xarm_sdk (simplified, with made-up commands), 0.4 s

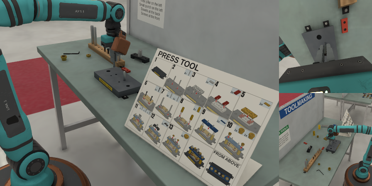R 539 -99 967, 1 1 -100, 92 -40 1, 9. Base. Camera -380 -830 1418, 74 47 -48, 55 -84 3
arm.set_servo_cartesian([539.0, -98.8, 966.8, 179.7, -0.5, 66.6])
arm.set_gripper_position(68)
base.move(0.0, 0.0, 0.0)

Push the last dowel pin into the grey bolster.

arm.set_servo_cartesian([517.7, -127.2, 950.0, 179.7, 0.1, 66.6])
arm.set_gripper_position(0)
